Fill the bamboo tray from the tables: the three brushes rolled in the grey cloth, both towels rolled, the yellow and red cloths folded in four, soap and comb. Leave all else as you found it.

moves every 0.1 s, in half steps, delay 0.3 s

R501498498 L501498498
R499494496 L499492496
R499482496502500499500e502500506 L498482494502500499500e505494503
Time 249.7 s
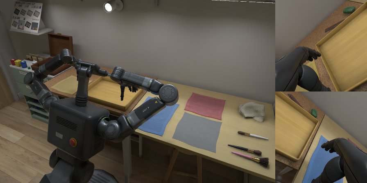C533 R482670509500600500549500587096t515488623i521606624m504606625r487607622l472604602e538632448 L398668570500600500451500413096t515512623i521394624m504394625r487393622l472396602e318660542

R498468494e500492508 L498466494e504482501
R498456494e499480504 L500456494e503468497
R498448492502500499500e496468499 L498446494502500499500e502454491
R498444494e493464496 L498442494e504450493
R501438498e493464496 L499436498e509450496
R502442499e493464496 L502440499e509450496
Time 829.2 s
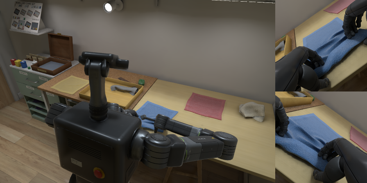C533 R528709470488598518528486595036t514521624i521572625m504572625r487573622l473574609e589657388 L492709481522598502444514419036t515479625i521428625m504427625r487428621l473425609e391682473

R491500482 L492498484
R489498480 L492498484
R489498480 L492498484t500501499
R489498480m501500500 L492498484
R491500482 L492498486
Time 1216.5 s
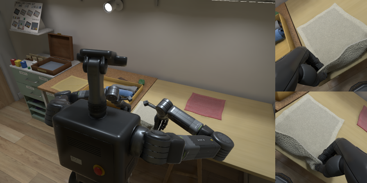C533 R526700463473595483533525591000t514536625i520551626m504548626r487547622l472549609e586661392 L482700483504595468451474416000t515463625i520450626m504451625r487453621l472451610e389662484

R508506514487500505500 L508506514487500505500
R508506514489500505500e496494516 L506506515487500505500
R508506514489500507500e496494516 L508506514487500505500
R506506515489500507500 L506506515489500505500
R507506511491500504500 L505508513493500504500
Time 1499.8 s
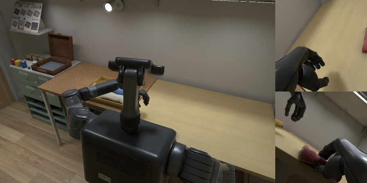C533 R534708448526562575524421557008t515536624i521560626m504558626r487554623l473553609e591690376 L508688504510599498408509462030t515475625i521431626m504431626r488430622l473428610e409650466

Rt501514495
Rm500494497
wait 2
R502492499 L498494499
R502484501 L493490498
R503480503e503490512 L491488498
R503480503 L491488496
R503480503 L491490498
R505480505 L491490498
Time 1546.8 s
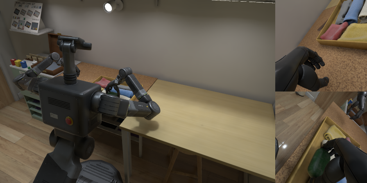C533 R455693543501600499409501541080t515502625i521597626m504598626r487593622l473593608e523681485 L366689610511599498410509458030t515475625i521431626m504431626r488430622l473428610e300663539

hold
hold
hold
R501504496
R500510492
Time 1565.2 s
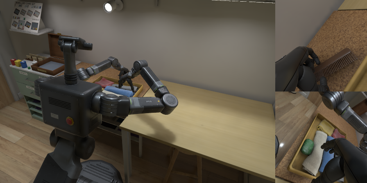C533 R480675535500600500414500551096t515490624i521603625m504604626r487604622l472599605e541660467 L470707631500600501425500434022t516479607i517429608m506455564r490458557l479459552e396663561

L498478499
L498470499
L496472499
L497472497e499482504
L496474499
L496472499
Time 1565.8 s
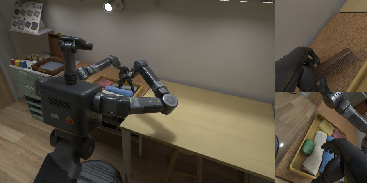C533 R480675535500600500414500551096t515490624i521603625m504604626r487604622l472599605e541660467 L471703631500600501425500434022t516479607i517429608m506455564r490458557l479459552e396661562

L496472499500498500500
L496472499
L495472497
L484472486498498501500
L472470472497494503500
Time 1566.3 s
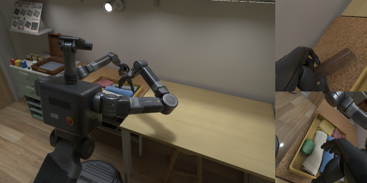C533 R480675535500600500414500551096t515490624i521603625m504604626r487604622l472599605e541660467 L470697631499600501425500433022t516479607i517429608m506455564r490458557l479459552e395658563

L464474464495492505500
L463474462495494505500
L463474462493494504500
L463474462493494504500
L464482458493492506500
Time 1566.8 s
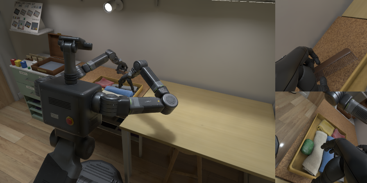C533 R480675535500600500414500551096t515490624i521603625m504604626r487604622l472599605e541660467 L464690625497600498429497430022t516479607i517429608m506455564r490458557l479459552e386660566

L465492453491492506500e465506507
L464498449489490507500e466508505
L464498447489490507500
L464498447489490507500
L464498447489492507500
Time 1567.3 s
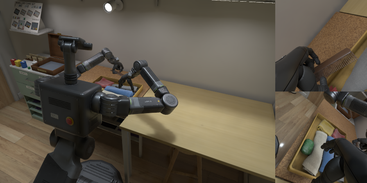C533 R480675535500600500414500551096t515490624i521603625m504604626r487604622l472599605e541660467 L456687615493599492434489426022t516479607i517429608m506455564r490458557l479459552e377663567

L464498449489492507500
L464498447489490507500
L466498447489490507500
L466496449489490507500
L464498449489492507500
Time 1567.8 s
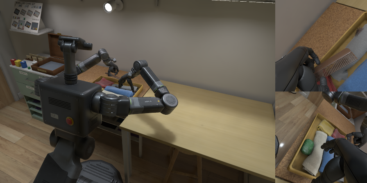C533 R480675535500600500414500551096t515490624i521603625m504604626r487604622l472599605e541660467 L447687602488598483441479422022t516479607i517429608m506455564r490458557l479459552e369666567

L464500447489492507500e469498502
L464498447491492506500e460480506
L464496449491490506500e459466509
L464498447489490507500t501497499i500504499e458462507
L464498447489490507500e460462506
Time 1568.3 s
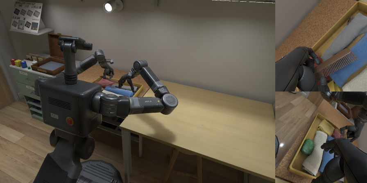C533 R480675535500600500414500551096t515490624i521603625m504604626r487604622l472599605e541660467 L439687590485596475448471420022t516479607i517429608m506455564r490458557l479459552e364668567

L466498447489490507500e462460504
L466500449489492507500e464460503
L472502456491494504500e469464502
L477506460493496504500e473474501
L480506464494498502500e481486499
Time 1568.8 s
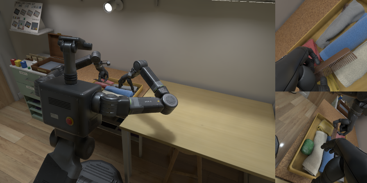C533 R480675535500600500414500551096t515490624i521603625m504604626r487604622l472599605e541660467 L430687577482592466457462418022t517479607i517429608m506455564r490458557l479459552e354659569

L482508463494498502500
L480508464494498502500
L482508463495498503500
L480508464495498503500e487494497
L482508461493496504500e483484498
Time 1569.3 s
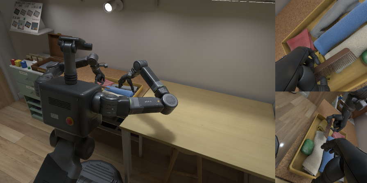C533 R480675535500600500414500551096t515490624i521603625m504604626r487604622l472599605e541660467 L424690567481590460461456419022t517479607i517429608m506455564r490458557l479459552e346654569

L480508464e483486496
L483508465494498502500
L487512474
L494516485
L496516493
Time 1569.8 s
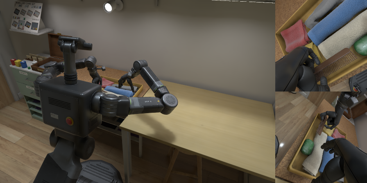C533 R480675535500600500414500551096t515490624i521603625m504604626r487604622l472599605e541660467 L420692559479588456463452420022t517479607i517429608m506455564r490458557l479459552e343652568

L497516495
L497516495
L497518495
L496518493
L497516495
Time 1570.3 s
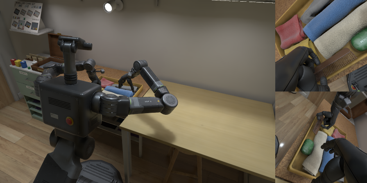C533 R480675535500600500414500551096t515490624i521603625m504604626r487604622l472599605e541660467 L418696556479587455464450421022t517479607i517429608m506455564r490458557l479459552e342654568

hold
L499502496
hold
hold
L498498501
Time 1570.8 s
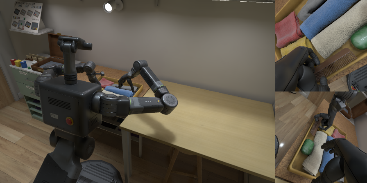C533 R480675535500600500414500551096t515490624i521603625m504604626r487604622l472599605e541660467 L418700555479587455464450421022t517479607i517429608m506455564r490458557l479459552e341657567

L498500501
L498506499
L498510499
L498512499t499497499
L498512499
L498512499
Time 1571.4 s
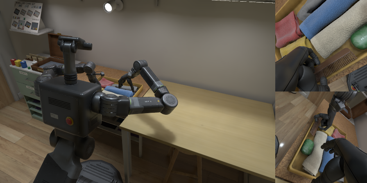C533 R480675535500600500414500551096t515490624i521603625m504604626r487604622l472599605e541660467 L418701555479587455464450421022t517479607i517429608m506455564r490458557l479459552e340657567

L499512498
L499510498
L499510498
L498506501
L501506502
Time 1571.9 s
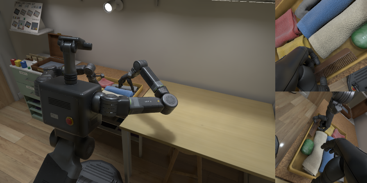C533 R480675535500600500414500551096t515490624i521603625m504604626r487604622l472599605e541660467 L417704555479587455464450421022t517479607i517429608m506455564r490458557l479459552e340659566

L501504504
L501506502t500496499i501505499
L501506502
L501506502
hold
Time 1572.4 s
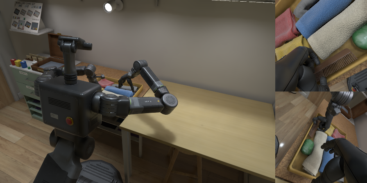C533 R480675535500600500414500551096t515490624i521603625m504604626r487604622l472599605e541660467 L418706556479587455464450421022t517479607i517429608m506455564r490458557l479459552e340660566

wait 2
Lm500500501r500500501
Lt500500499i500501499m500501505r500500502l501501503
L499502498t498503500i499496499m500500506r500502506l500501503
Lt499505500i499495499m500500506r500501504l500501506
Li499494500m500500506l500501505
L497500497t500505501i500497500r500500502
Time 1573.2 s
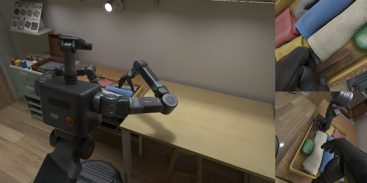C533 R480675535500600500414500551096t515490624i521603625m504604626r487604622l472599605e541660467 L418707556479587455464450421022t517479606i517429608m506456565r490458558l479459553e340660566

Li500499500r500500502
Lr500500502
Lt500504500r500500502
hold
Lt500505500
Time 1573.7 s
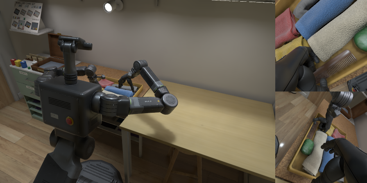C533 R480675535500600500414500551096t515490624i521603625m504604626r487604622l472599605e541660467 L418707557479587455464450421027t516482607i516423608m506456574r490459564l478461559e340660566

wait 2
L498494494
L498486494
L498480494
L499478496t500500499
L499480498t500498499
L500482500
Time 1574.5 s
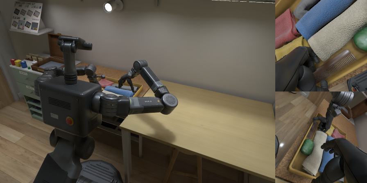C533 R480675535500600500414500551096t515490624i521603625m504604626r487604622l472599605e541660467 L418706556479587455464450421031t516486607i516423608m506456574r490459565l479461559e341660566

L500482500
L501480498t500499500
L501480498
L499480498
hold
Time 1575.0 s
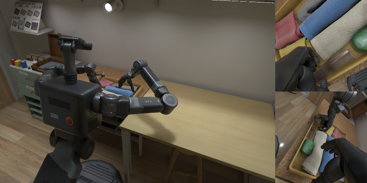C533 R480675535500600500414500551096t515490624i521603625m504604626r487604622l472599605e541660467 L418701556479587455464450421029t516484607i516423608m506456574r490459565l479461559e341658567

L499494498
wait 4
L502498499
hold
hold
hold
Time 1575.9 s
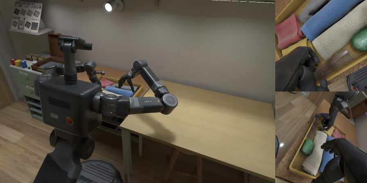C533 R480675535500600500414500551096t515490624i521603625m504604626r487604622l472599605e541660467 L419698556479587455464450421028t516483607i516423608m506456574r490459565l479461559e342657567

R507496496500502500500t500499500i500502500m500501500r500502500l500504498 L496482499502502499500t500503501i500498501
R517494494500504500500t500498499i500503499m500503499r500503500l500505497 L492466502506504498500t499508509i499492510e492476502
R525494492 L490456503508504498500t499511515i499487518
R527494491502504501500m500502500 L488456503505504497500t499515515i499487515
R525494493 L488456503505504497500t501517509i500486507
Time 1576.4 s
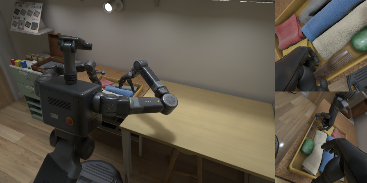C533 R481675535500600500415500552096t515489623i521604625m504604625r487606622l472602604e541660466 L418696556479588456463452421033t516486609i516420610m506456574r490459565l479461559e341655567

R525494493501504502500 L487456505507504496500t503517502i501488500
R529494492501504502500 L472460518509510496500t501512499i500489498
R535494491501506502500e510490466 L452466531513518493500t499507499
R536494489502506501500 L440468538514522490500
R534494489502506501500 L438470539513522488500
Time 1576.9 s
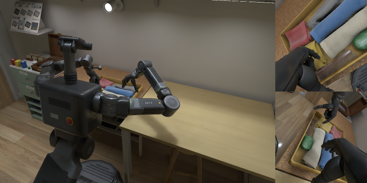C533 R488674533498600501417498555096t515488623i521606624m504607625r487607622l473601604e543659460 L415686559480591463457458420067t517509623i515398624m506456574r490459565l479461559e337649567

R537496490502506501500 L438470539513522488500
R537496490501506504500 L438470541515522488500
R539496490501506504500 L438470541516522490500
R537496490501506502500 L438470541516522490500
R537496490502506501500 L438470539514522490500
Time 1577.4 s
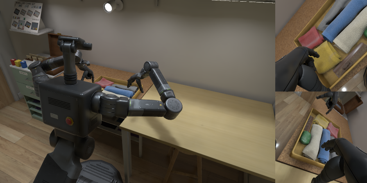C533 R497673531496600503420495559096t515488623i521606624m504607625r487607622l473601604e544658451 L400679569483596478439472425072t515513623i515395623m506456574r490459565l479461559e318648558

R536496489502506501500 L438472541513522488500
R540496488502506501500 L436480541512524489500
R541498489501508502500 L433490544511524487500
R541498489501508502500 L429496545509526487500
R541498489502508501500 L429498545509526487500
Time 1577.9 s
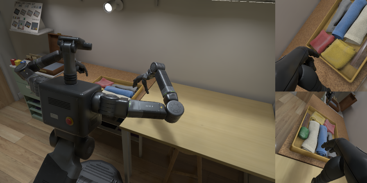C533 R506673528495600504423493563096t515488623i521606624m504607625r487607622l473602604e545657445 L387673579489599491426486435072t515513623i515395623m506456574r490459565l479461559e305646547

R540498488502508501500 L431498545509526487500
R540498488502508501500 L431498545509526487500
R540498488501506502500 L431498545507526488500
R538498488501506502500 L436498541507524488500
R525498493 L458498528506516492500
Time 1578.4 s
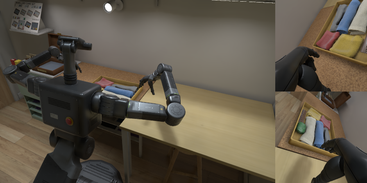C533 R517673526493600507428491568096t515488623i521606624m504607625r487607622l473602603e545655437 L369672593500600500411500454072t515512623i515395623m506456574r490459565l479461559e293644532

hold
R501498498 L498498499
hold
hold
Rl499502499
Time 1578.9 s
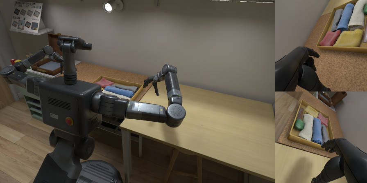C533 R522673525492599507430490570096t515488623i521606624m504607625r487607622l473602603e545654435 L361672599507600503407507465072t515513623i515395623m506456574r490459565l479461559e291644530

hold
hold
hold
hold
hold
